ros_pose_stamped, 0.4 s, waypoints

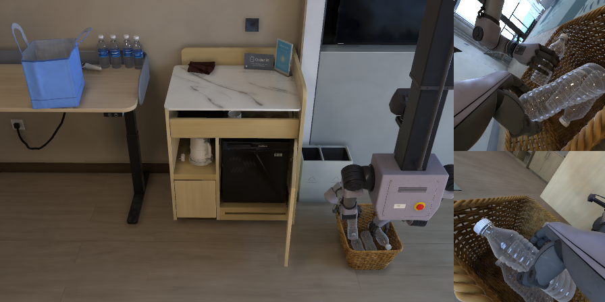R 366 -97 170, -9 3 -100, -26 96 5, 45, tips 15 15 124, 23 76 125, 5 74 125, -13 75 121, -34 76 108. L 483 44 220, 22 -24 -94, 15 97 -21, 49, tips 15 -14 124, 23 -80 125, 5 -76 126, -13 -71 122, -33 -73 109. Base. Camera -1718 800 2141, 83 0 -55, 0 -100 0
right_pose: {position: {x: 0.3659, y: -0.0967, z: 0.1696}, orientation: {x: 0.134, y: -0.990, z: -0.018, w: 0.041}}
right_gripper: {position: 0.0451}
right_thumb: {thumb_x: 0.0153, thumb_y: 0.0149, thumb_z: 0.1241}
right_index: {index_x: 0.0231, index_y: 0.0756, index_z: 0.1251}
right_middle: {middle_x: 0.0050, middle_y: 0.0745, middle_z: 0.1247}
right_ring: {ring_x: -0.0133, ring_y: 0.0751, ring_z: 0.1215}
right_little: {little_x: -0.0342, little_y: 0.0760, little_z: 0.1082}
left_pose: {position: {x: 0.4835, y: 0.0439, z: 0.2204}, orientation: {x: 0.062, y: 0.984, z: -0.113, w: 0.121}}
left_gripper: {position: 0.0492}
left_thumb: {thumb_x: 0.0148, thumb_y: -0.0137, thumb_z: 0.1245}
left_index: {index_x: 0.0234, index_y: -0.0796, index_z: 0.1254}
left_middle: {middle_x: 0.0050, middle_y: -0.0763, middle_z: 0.1258}
left_ring: {ring_x: -0.0130, ring_y: -0.0715, ring_z: 0.1217}
left_little: {little_x: -0.0334, little_y: -0.0725, little_z: 0.1094}
base: {forward: 0.0000, left: 0.0000, turn_left: 0.000}

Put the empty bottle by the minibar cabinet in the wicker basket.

right_pose: {position: {x: 0.3685, y: -0.0954, z: 0.1204}, orientation: {x: 0.165, y: -0.986, z: 0.032, w: 0.018}}
right_gripper: {position: 0.0301}
right_thumb: {thumb_x: 0.0156, thumb_y: 0.0327, thumb_z: 0.1219}
right_index: {index_x: 0.0231, index_y: 0.0663, index_z: 0.1242}
right_middle: {middle_x: 0.0050, middle_y: 0.0706, middle_z: 0.1239}
right_ring: {ring_x: -0.0133, ring_y: 0.0721, ring_z: 0.1216}
right_little: {little_x: -0.0412, little_y: 0.0735, little_z: 0.1086}
left_pose: {position: {x: 0.4620, y: 0.0140, z: 0.1615}, orientation: {x: 0.123, y: 0.982, z: -0.072, w: 0.122}}
left_gripper: {position: 0.0346}
left_thumb: {thumb_x: 0.0172, thumb_y: -0.0316, thumb_z: 0.1223}
left_index: {index_x: 0.0226, index_y: -0.0675, index_z: 0.1244}
left_middle: {middle_x: 0.0050, middle_y: -0.0724, middle_z: 0.1251}
left_ring: {ring_x: -0.0132, ring_y: -0.0714, ring_z: 0.1217}
left_little: {little_x: -0.0329, little_y: -0.0728, little_z: 0.1094}
